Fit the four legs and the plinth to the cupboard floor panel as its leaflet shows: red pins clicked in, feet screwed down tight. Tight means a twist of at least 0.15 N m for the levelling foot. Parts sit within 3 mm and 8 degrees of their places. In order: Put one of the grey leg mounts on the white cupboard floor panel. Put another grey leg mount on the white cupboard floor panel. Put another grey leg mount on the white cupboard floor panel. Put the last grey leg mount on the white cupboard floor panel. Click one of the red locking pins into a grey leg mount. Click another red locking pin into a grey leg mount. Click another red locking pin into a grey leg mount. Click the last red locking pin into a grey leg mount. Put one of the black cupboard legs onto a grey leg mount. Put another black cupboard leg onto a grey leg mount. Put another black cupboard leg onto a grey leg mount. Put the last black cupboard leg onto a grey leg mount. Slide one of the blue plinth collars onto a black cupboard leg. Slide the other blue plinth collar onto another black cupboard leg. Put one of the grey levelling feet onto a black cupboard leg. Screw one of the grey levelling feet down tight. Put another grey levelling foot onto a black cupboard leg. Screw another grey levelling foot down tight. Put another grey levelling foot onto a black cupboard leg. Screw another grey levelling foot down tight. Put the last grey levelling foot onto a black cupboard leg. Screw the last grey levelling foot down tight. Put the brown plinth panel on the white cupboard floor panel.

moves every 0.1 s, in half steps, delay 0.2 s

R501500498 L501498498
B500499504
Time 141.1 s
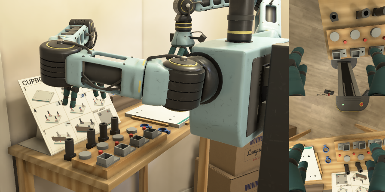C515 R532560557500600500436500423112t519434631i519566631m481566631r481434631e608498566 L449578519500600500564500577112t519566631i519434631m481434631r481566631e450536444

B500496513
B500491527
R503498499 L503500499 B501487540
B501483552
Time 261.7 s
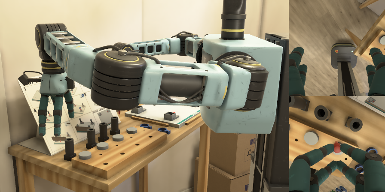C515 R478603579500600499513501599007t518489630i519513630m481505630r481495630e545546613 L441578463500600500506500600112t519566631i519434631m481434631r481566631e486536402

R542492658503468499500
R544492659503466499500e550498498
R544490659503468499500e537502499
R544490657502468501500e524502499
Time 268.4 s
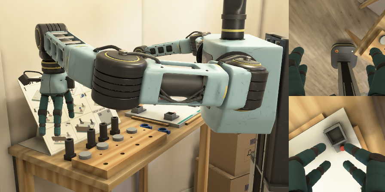C515 R495615652500600501455499589030t519474631i519520631m481519631r481480631e560545614 L441578463500600500506500600112t519566631i519434631m481434631r481566631e486536402

R432482360498530499500
R432484360498530499500
R432484360497530501500
R432484360497530501500e429504494 Le501500503
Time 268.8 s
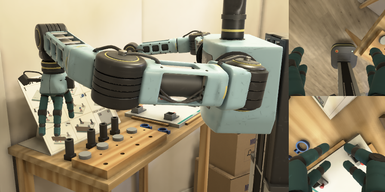C515 R483609629501600501471499596024t519480631i519520631m481520631r481480631e558545614 L441578463500600500506500600112t519566631i519434631m481434631r481566631e486536402

R431484362499528502500
R431482362500528500500
R433484363500528500500
R434486361497530501500
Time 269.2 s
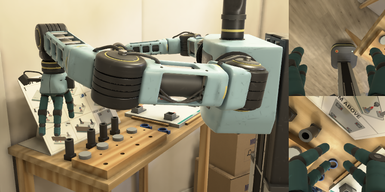C515 R470607604500600500489500599024t519480631i519520631m481520631r481480631e546546613 L441578463500600500507500600112t519566631i519434631m481434631r481566631e486536402

R433484363497530501500
R433484363499530502500e395498449
R433484363499528502500e395492440
R434484361499528502500e399492429
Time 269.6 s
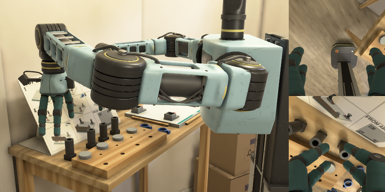C515 R458604580501600500507500600024t519480631i519520631m481520631r481480631e529547608 L441578463500600500507500600112t519566631i519434631m481434631r481566631e486536402

R433486363499528502500
R433488363499528502500
R437498370499528502500
R443510381499526502500
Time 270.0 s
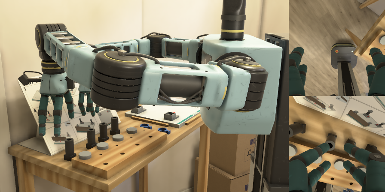C515 R445602556501600500525500597024t519480631i519520631m481520631r481480631e511545596 L441578463500600500507500600112t519566631i519434631m481434631r481566631e486536402

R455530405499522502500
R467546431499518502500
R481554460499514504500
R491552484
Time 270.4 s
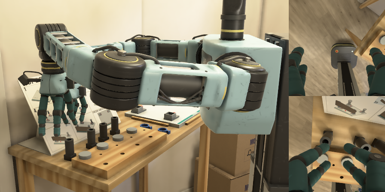C515 R435603535501600500540500592024t519480631i519520631m481520631r481480631e497546579 L441578463500600500507500600112t519566631i519434631m481434631r481566631e486536402

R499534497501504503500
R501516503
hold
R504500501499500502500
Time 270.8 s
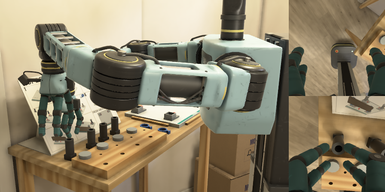C515 R432612529501600500546500589024t519480631i519520631m481520631r481480631e495550573 L441578463500600500507500600112t519566631i519434631m481434631r481566631e486536402

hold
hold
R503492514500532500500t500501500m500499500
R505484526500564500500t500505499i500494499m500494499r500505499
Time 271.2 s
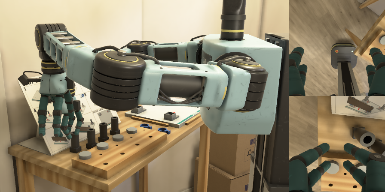C515 R432613530500600500546500589024t519480631i519520631m481520631r481480631e495551574 L441578463500600500507500600112t519566631i519434631m481434631r481566631e486536402

R505478536500588500500t500501500i500500501m500500501r500499500
R506476539500592500500i500500501m500501500r500500501
R506476539500592500500i500502500
R504478538500594500500i500501500m500501500
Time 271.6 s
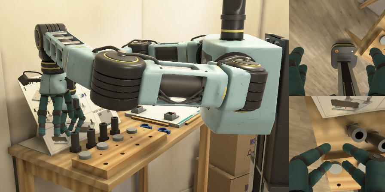C515 R432611533500600500570500571018t519482631i519517631m481517631r481482630e496550576 L441578463500600500507500600112t519566631i519434631m481434631r481566631e486536402

R504482538500594500500
R506488539501594498500
R505504536501592498500
R506520528500590500500
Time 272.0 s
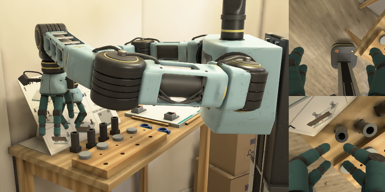C515 R433607540499600500598501521022t519481631i519519631m481519631r481481632e499549581 L441578463500600500507500600112t519566631i519434631m481434631r481566631e486536402

R504534519500574500500
R503536508500554500500
R504528501500530500500
hold
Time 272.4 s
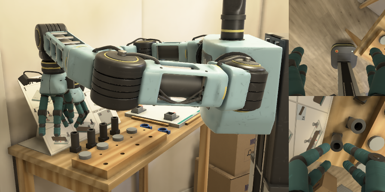C515 R433609546500600500595500468022t519481631i519519631m481519631r481481632e500550584 L441578463500600500507500600112t519566631i519434631m481434631r481566631e486536402

hold
R503498499500500500500
hold
hold
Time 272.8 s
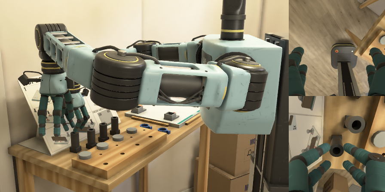C515 R434613546500600500590500455022t519481631i519519631m481519631r481481632e501551584 L441578463500600500507500600112t519566631i519434631m481434631r481566631e486536402

R502508501
R501518503500502500500
R501530503
R502534501
R503532499
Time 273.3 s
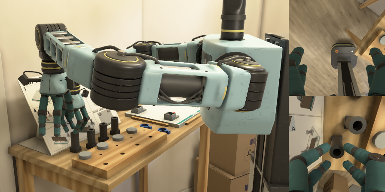C515 R433615546500600500589500455022t519481631i519519631m481519631r481481632e500552583 L441578463500600500507500600112t519566631i519434631m481434631r481566631e486536402

R503524499
hold
hold
R504500500
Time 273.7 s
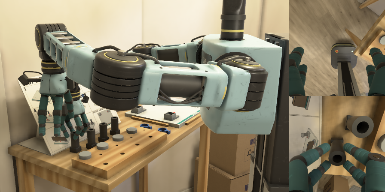C515 R433621546500600500589500455022t519481631i519519631m481519631r481481632e500554583 L441578463500600500507500600112t519566631i519434631m481434631r481566631e486536402

hold
hold
hold
hold
R502498501
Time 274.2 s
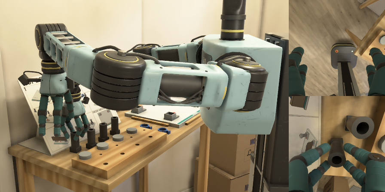C515 R433621546500600500589500455022t519481631i519519631m481519631r481481632e500555583 L441578463500600500507500600112t519566631i519434631m481434631r481566631e486536402

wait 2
Rt500505500i500495500m500495500r500506500
hold
Rt500505500i500495500m500495500r500506500
Rt500505500i500495500m500495500r500506500
Rt500505500i500495500m500495500r500506500
Rt499505500i500495500m500495500r500506500
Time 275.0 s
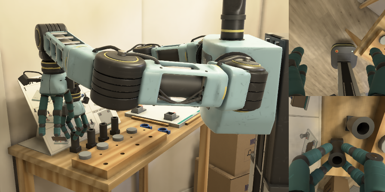C515 R433621546500600500589500455013t519486631i519515631m481515631r481486632e500555583 L441578463500600500507500600112t519566631i519434631m481434631r481566631e486536402

Rt499506500i500494500m500495500r500507499
Rt500506500i500494500m500495500
Ri500493499m500494499
Rt500504498i500494498r500506498
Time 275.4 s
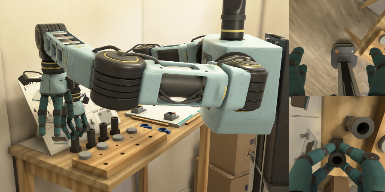C515 R433621546500600500589500455004t519490632i519511632m481511632r481491632e500555583 L441578463500600500507500600112t519566631i519434631m481434631r481566631e486536402

Rt500509496i500487494m500487494r500514494
R502500501t499513493i500481490m500481490r500520490
R502486501t499513493i500479489m500480489r500521489
R504462501t499512494i500480490m500482491
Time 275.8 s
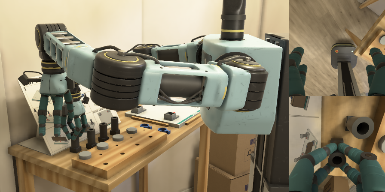C515 R433621546500600500589500455000t519494631i519509632m481509632r481492632e500555583 L441578463500600500507500600112t519566631i519434631m481434631r481566631e486536402

R504432500502502501500
R504406500504502501500e497454503
R511386511506502502500
R521376534506502500500
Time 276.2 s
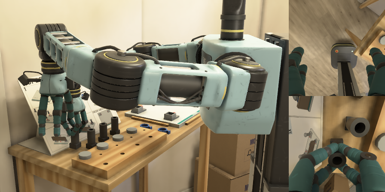C515 R433616547500600500589500454000t520496630i519507631m481506631r481495631e501553584 L441578463500600500507500600112t519566631i519434631m481434631r481566631e486536402

R539388565506504500500
R556410595506504500500
R568440617506504500500
R575464628507504498500
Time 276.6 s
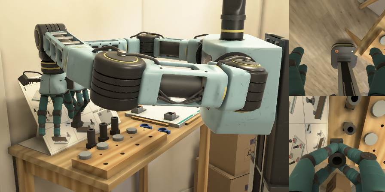C515 R436596552499600503588503453000t520496630i519507631m481506631r481495631e504543589 L441578463500600500507500600112t519566631i519434631m481434631r481566631e486536402

R578482631507504498500
R577492633507504498500
R577500633506504500500
R577506633506504500500
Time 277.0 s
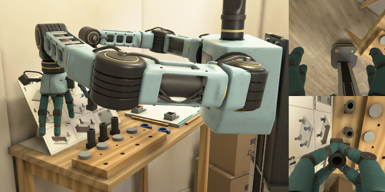C515 R448588573498600507587505451000t520496630i519507631m481506631r481495631e519541602 L441578463500600500507500600112t519566631i519434631m481434631r481566631e486536402

R580510632506504500500
R580512632507504498500
R580512632509504499500
R578510631508504501500
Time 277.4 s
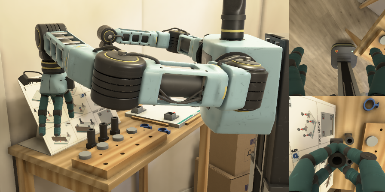C515 R462588597497599510586508449000t520496630i519507631m481506631r481495631e537543611 L441578463500600500506500600112t519566631i519434631m481434631r481566631e486536402

R578510631508502501500
R578512631508502501500
R576520624508504501500
R569530615508504501500
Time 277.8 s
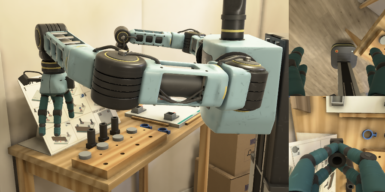C515 R475591620496599514585510448000t520496630i519507631m481506631r481495631e554544614 L441578463500600500506500600112t519566631i519434631m481434631r481566631e486536402

R557544595
R543556570506502500500
R528562545506502502500
R515558521
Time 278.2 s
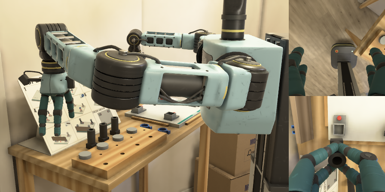C515 R487596641496598518584513447000t520496630i519507631m481506631r481495631e564544614 L441578463500600500507500600112t519566631i519434631m481434631r481566631e486536402

R508542507
R504522500
hold
hold
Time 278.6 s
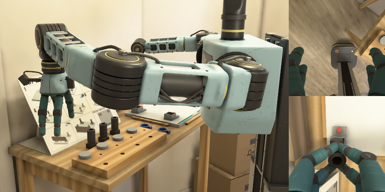C515 R491606647496598520583514446000t520496630i519507631m481506631r481495631e566544613 L441578463500600500506500600112t519566631i519434631m481434631r481566631e486536402

hold
hold
hold
R501498496
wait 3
R501500496
R500504496501500498500
R500508494500498496500
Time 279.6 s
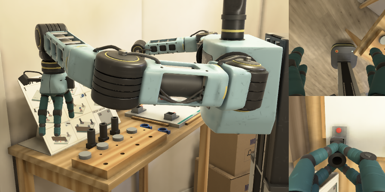C515 R491607647496598520583515446000t520496630i519507631m481506631r481495631e566544613 L441578463500600500507500600112t519566631i519434631m481434631r481566631e486536402

R501510496
R502508494
R504504491
R504502489
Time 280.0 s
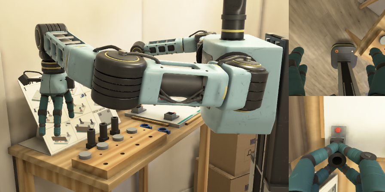C515 R490609647498598520584513447000t520496630i519507631m481506631r481495631e565545613 L441578463500600500507500600112t519566631i519434631m481434631r481566631e486536402

R502502494496500500500
R502506501492500499500
R500506506488500498500
R499508508486500497500
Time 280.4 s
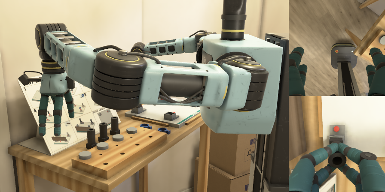C515 R491610646498598518584512447000t520496630i519507631m481506631r481495631e565545613 L441578463500600500507500600112t519566631i519434631m481434631r481566631e486536402

R498506510484500498500
R498506510484500498500
R501506509486500499500
R500508506488500498500
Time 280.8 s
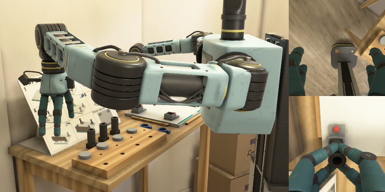C515 R490612648500600509584505446000t520496630i519507631m481506631r481495631e562545614 L441578463500600500507500600112t519566631i519434631m481434631r481566631e486536402

R500508504492500499500
R499510502494500498500
R501510503494500498500
R502508501
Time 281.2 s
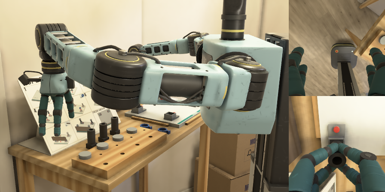C515 R490614649501600502584500446000t520496630i519507631m481506631r481495631e558546614 L441578463500600500507500600112t519566631i519434631m481434631r481566631e486536402

hold
hold
hold
R501498498
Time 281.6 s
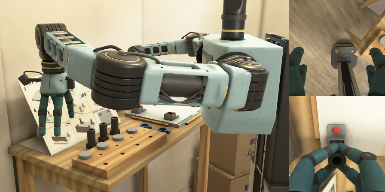C515 R490615650502600500584498446000t520496630i519507631m481506631r481495631e556546614 L441578463500600500507500600112t519566631i519434631m481434631r481566631e486536402

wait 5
Rr500518490
Rt499509495i500482490m500484491r500517490
Ri500483490m500485491
Rt499503497i500490493m500492494r500510493
R503500497t499489501i500506499m500507499r500493499
R503502497t499477502i500519501m500520501r500479501
Rt499477501i500522501m500523501r500477501
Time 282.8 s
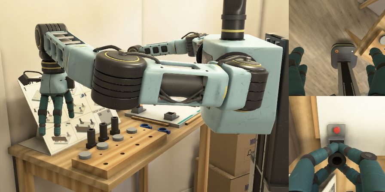C515 R490615650502600500584498446000t520496630i519507631m481506630r481495631e556546614 L441578463500600500507500600112t519566631i519434631m481434631r481566631e486536402

Rt499481500i500521501m500522501r500479501
Rt499493500i500509500m500510501r500491500
Rt500499500i500502500m500502500r500498500
Rt500502500i500498500m500498500
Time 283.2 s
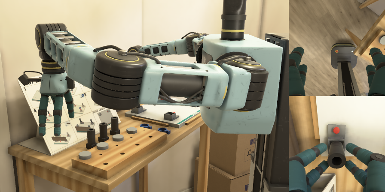C515 R490615649502600500584498446037t519473631i519526631m481526631r481474631e556546614 L441578463500600500507500600112t519566631i519434631m481434631r481566631e486536402

Rt500502500r500502500
Ri500498500m500498500
Rt500501500
Rt500501500
R503496499t500501500i500499500m500499500r500501500
Rt500501500
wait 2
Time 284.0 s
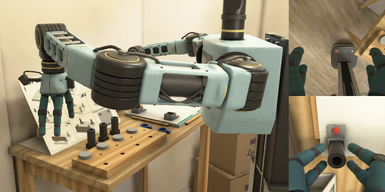C515 R490615650502600500584498446037t519473631i519527631m481527631r481473631e556546614 L441578463500600500507500600112t519566631i519434631m481434631r481566631e486536402

R501496496
R501492496
R501474496
R501452496
R495428481
R484412457500502500500
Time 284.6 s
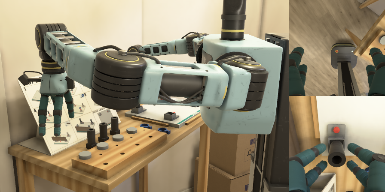C515 R490614649502600500584498446037t519474631i519526631m481527631r481474631e556546614 L441578463500600500507500600112t519566631i519434631m481434631r481566631e486536402

R468418421
R455434390
R444458369
R439476358
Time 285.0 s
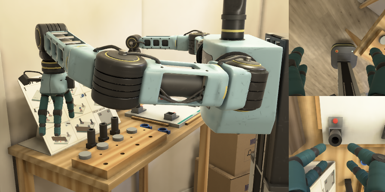C515 R487600643501600500584499445036t519474631i519526631m481527631r481474631e558545614 L441578463500600500507500600112t519566631i519434631m481434631r481566631e486536402

R437490353497502501500
R438498351
R438500351
R438500351e418502485
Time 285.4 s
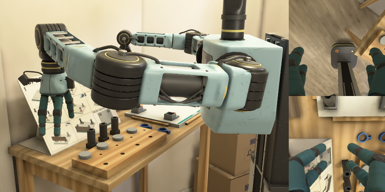C515 R476595620501600501583499445036t519474631i519526631m481527631r481474631e552545614 L441578463500600500506500600112t519566631i519434631m481434631r481566631e486536402

R438500351500502500500e411500480
R438502351e404502471
R439506352499502502500e399502463
R439510354
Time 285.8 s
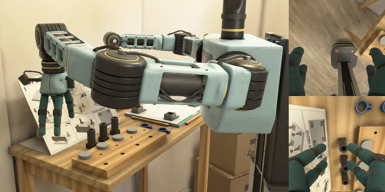C515 R465595595501600500583499444036t519474631i519526631m481527631r481474631e539545611 L441578463500600500507500600112t519566631i519434631m481434631r481566631e486536402

R442524362
R449538373
R460554399499502502500
R471566426
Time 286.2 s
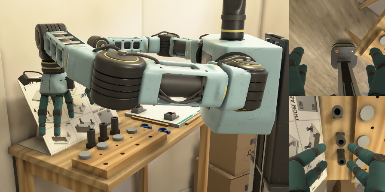C515 R454597569501600501582500443036t519474631i519526631m481527631r481474631e522546604 L441578463500600500507500600112t519566631i519434631m481434631r481566631e486536402

R485568456
R493562478
R500542494
hold
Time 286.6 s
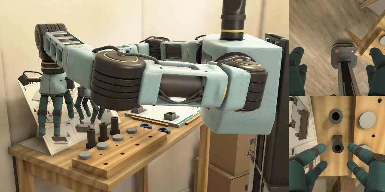C515 R447608555501600501582500442036t519474631i519526631m481527631r481474631e511550596 L441578463500600500507500600112t519566631i519434631m481434631r481566631e486536402

hold
hold
hold
hold
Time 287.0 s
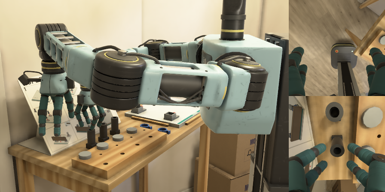C515 R447613554500600500582500442036t519474631i519526631m481527631r481474631e511552596 L441578463500600500507500600112t519566631i519434631m481434631r481566631e486536402

hold
R502500501
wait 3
R504508500500496500500t500505500i500495500m500495500r500505500
R505518498500492500500
R505528498t500505500i500495500r500505500
R504534500499496502500t500502500i500498500r500502500
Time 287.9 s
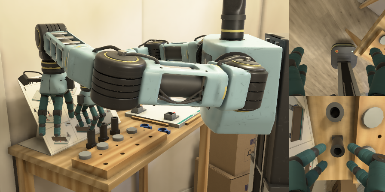C515 R447614554500600500582500443035t519475631i519526631m481526631r481474631e511552596 L441578463500600500507500600112t519566631i519434631m481434631r481566631e486536402

R503530499499498502500t500504499i500494498m500494499r500506498
R504524500t500502500i500498500m500497500r500502500
R503514499t500504499i500493498m500494498r500507498
Rt500499500i500501500m500501500r500499500
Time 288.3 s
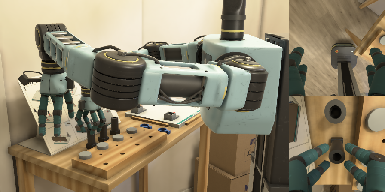C515 R448619554500600500584500446025t519480631i519521631m481521631r481479631e512554596 L441578463500600500507500600112t519566631i519434631m481434631r481566631e486536402

Rt500499501i500501501m500501501r500499501
Rt500499501i500502501r500498501
hold
Rt500505500i500495500m500495500r500505500
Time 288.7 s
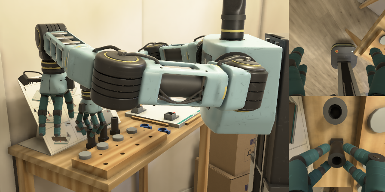C515 R448621554500600500584500446022t519481631i519519631m481519631r481481631e512555596 L441578463500600500507500600112t519566631i519434631m481434631r481566631e486536402

Rt500505500
Rt500505500m500494500
Rt500505500i500495500m500495500r500505500
Rt500505500i500495500m500495500r500505500
Rt500505500m500495500
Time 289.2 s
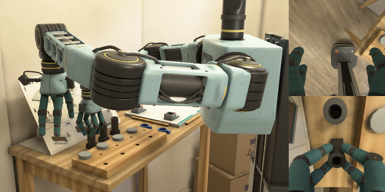C515 R448621554500600500584500446012t519486631i519515631m481514631r481486631e512555596 L441578463500600500507500600112t519566631i519434631m481434631r481566631e486536402

Rt500506500i500495500m500495500r500505500
Rt500506500i500495500m500494500r500505500
Ri500495500m500494500r500505500
Rt500504499i500494499m500494499r500506499
